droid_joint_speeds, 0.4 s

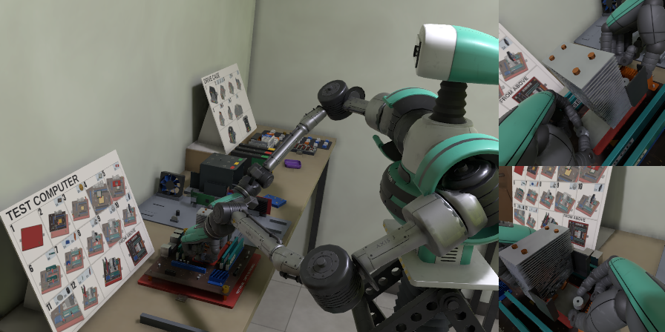R joints 97 63 -134 101 59 4 76, 491 -197 877, 0 65 -76, 100 3 2, 11, tips 15 28 124, 15 65 125, 6 44 74, -10 40 66, -21 40 59. L joints 55 14 -70 78 44 -52 26, 518 -95 863, -7 -12 -99, -80 60 -2, 2, tips 19 -35 107, 18 -60 108, 7 -43 67, -10 -40 59, -21 -40 54. Torso joints 320. Base. Camera 434 1057 1565, -1 -94 -35, -99 -3 10

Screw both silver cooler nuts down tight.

[0.00, 0.00, 0.00, 0.00, 0.00, 0.00, 0.00, 0.88, 0.000, 0.000, 0.000, 0.000, 0.000, 0.000, 0.000, 0.000, 0.000, 0.000, 0.000, 0.000, 0.000, 0.000, 0.000, 0.02, 0.00, 0.00, -0.06, 0.19, 0.06, -0.27, 1.00, 0.000, 0.000, 0.000, 0.000, 0.000, 0.000, 0.000, 0.000, -0.004, -0.002, -0.002, -0.003, 0.000, -0.001, -0.003, 0.000, 0.000, 0.000, 0.000]
